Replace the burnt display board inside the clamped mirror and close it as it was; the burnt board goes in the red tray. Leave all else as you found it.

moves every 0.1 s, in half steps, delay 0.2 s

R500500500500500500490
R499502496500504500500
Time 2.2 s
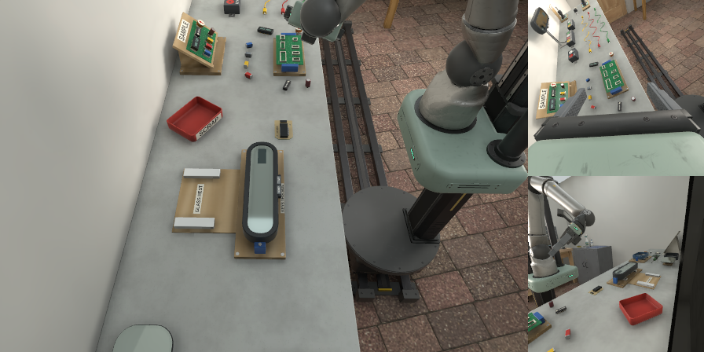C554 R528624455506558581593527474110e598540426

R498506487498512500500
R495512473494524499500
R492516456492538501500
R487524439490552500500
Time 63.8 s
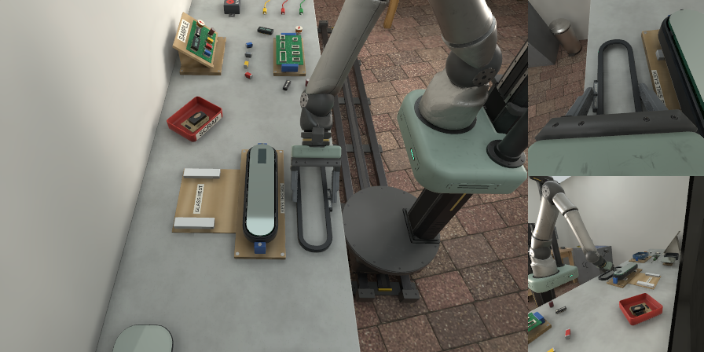C554 R528678359498567426400500502082e565557419

R467426500
R447430501
R424454503
R408478504
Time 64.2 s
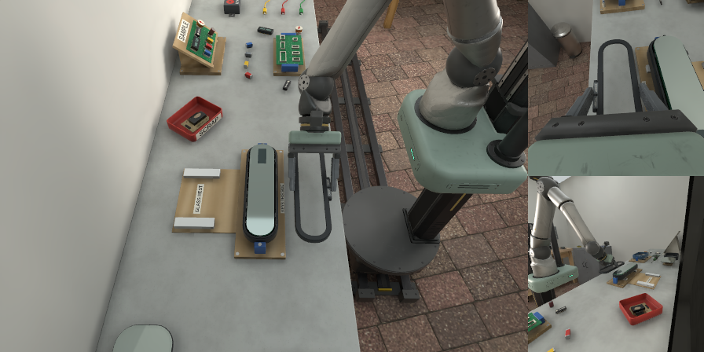C554 R524664359498567426400500502082e574551420

R408496504
R420506504
R445512502
R469514501
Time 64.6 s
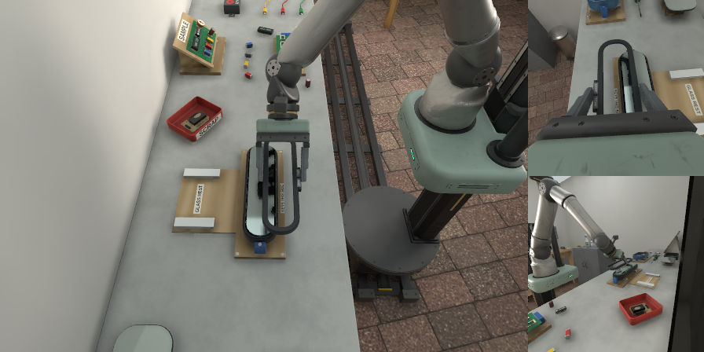C554 R506658360499567426400501502082e569555419

hold
R498502500
R500500500
hold
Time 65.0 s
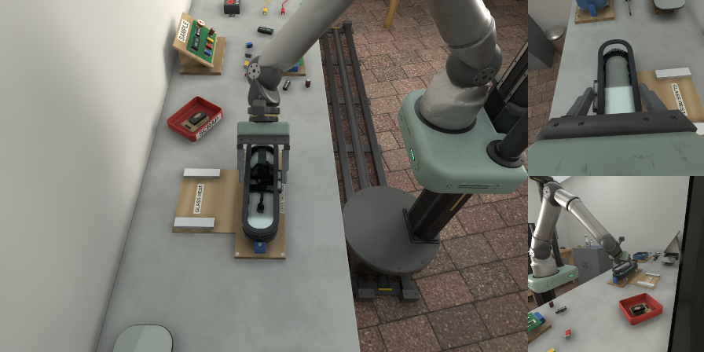C554 R497660360498567426400500502082e563559419

hold
R500504500
R500508500
R500514500
R500520500
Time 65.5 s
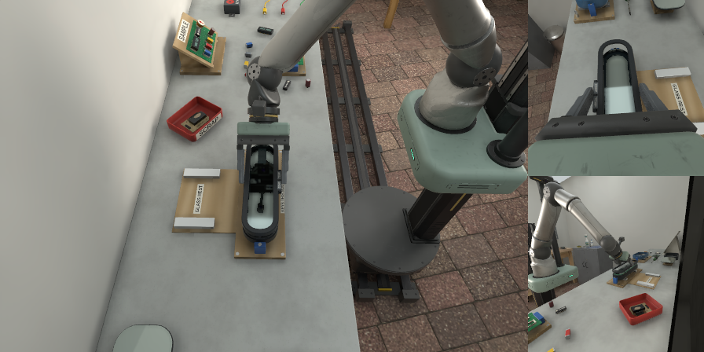C554 R497661360498567426400500502082e563560419

R500520500
R500514500
hold
R500502500
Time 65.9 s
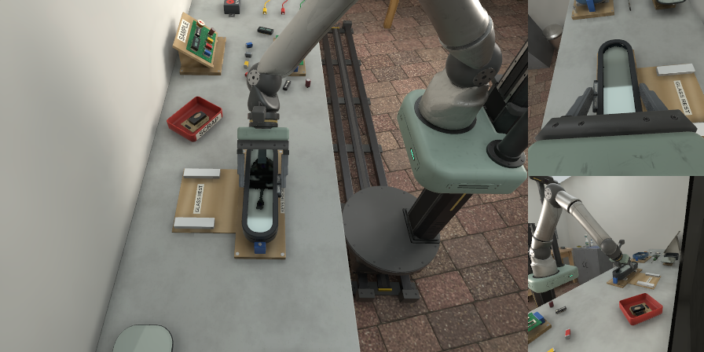C554 R497665360498567425400500502082e561561419

R500502500500500502500
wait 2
R500510498
R501518494
R499524492
R500532490
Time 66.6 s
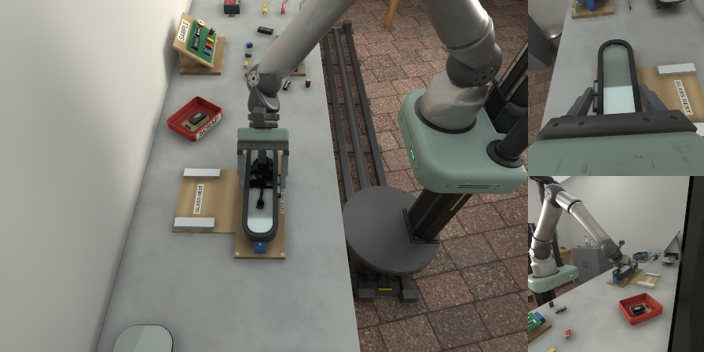C554 R497665360498567425400500502082e560562419

R500534490
R500538488
hold
R500536488
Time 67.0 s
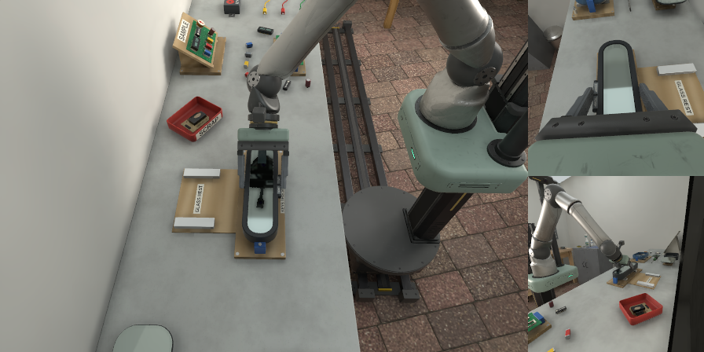C554 R497665360498565424400500502082e559562419

R499524492
R499512496
R500502498
R500496500
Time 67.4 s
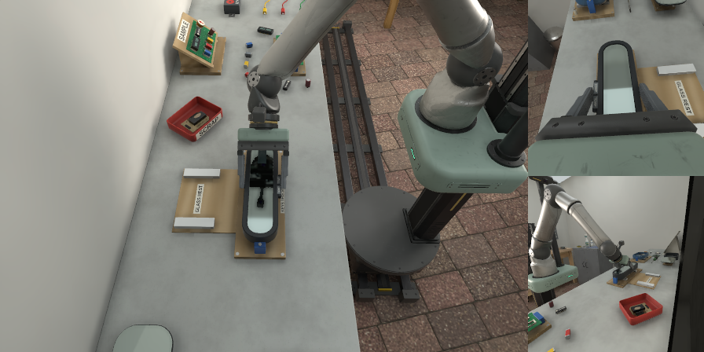C554 R497665360498565424400500502082e559563420

hold
R500494500
hold
hold
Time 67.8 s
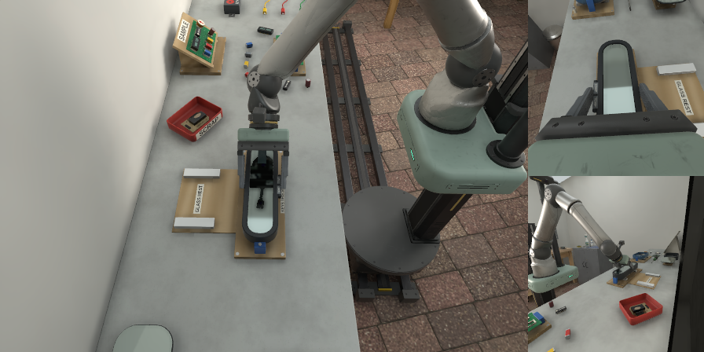C554 R497665360498566425400500502082e560562419

R500494500502498500518
hold
hold
hold
R500496500
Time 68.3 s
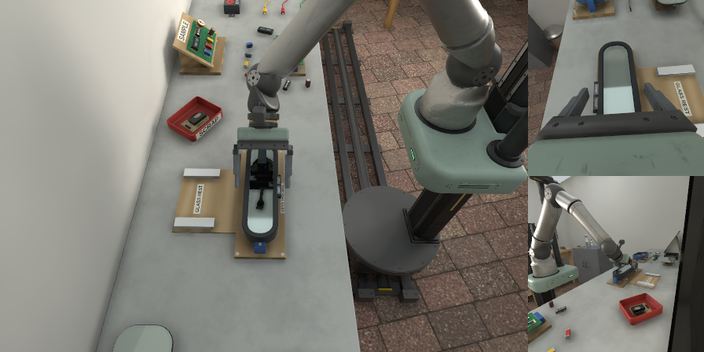C554 R497664360498567425400500502100e561561419

R500486500
R501468506
R501446518
R502432535
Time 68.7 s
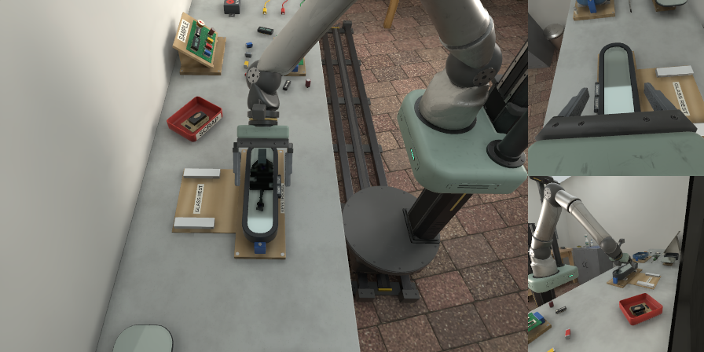C554 R497662360499567426400500502100e561561419

R501426549
R502430557
R502438555
R500452543500500500510
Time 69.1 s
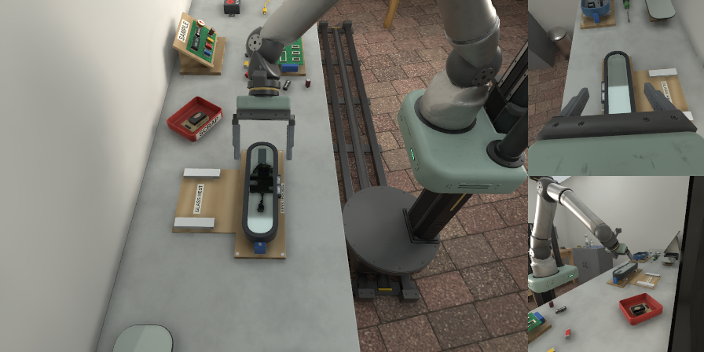C554 R498647369498567426400500502100e569554422

R499470528
R500486514
R501494504
hold
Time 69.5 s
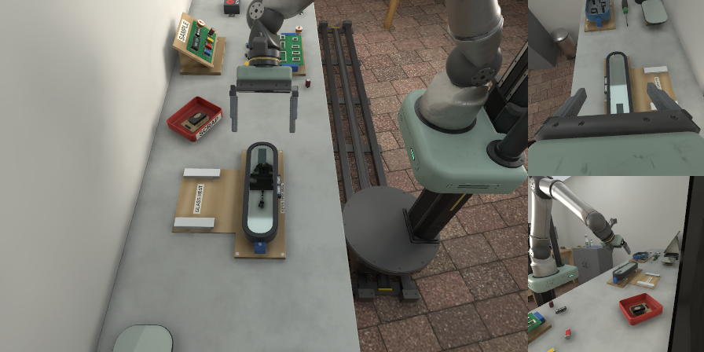C554 R498638377498567426400500502110e575550425

hold
hold
hold
hold
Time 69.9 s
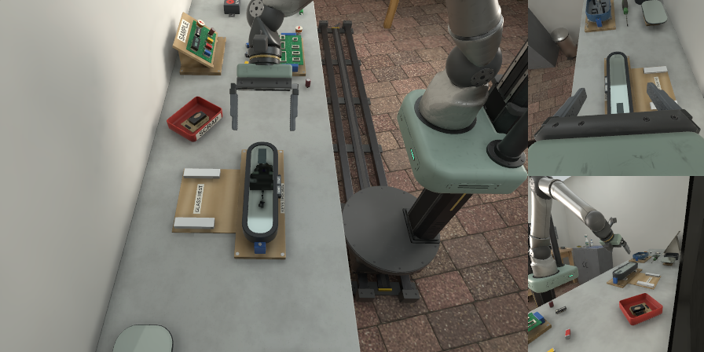C554 R498637377498567426400500502110e576550425

hold
hold
hold
hold
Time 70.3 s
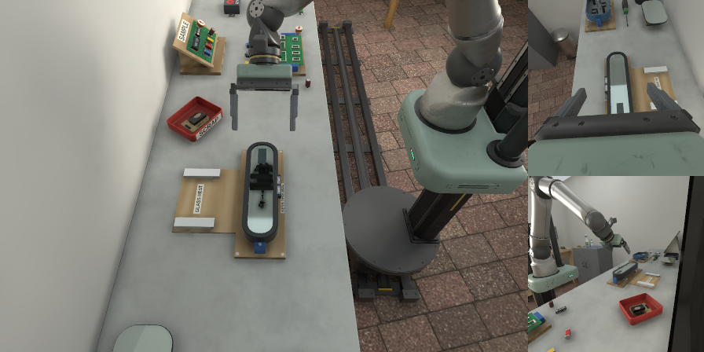C554 R498637377498567426400500502110e576550425

hold
hold
hold
hold
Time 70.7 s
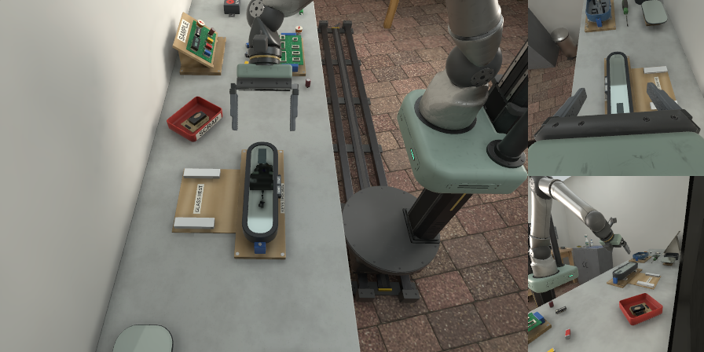C554 R498637377498567426400500502110e576550425

done
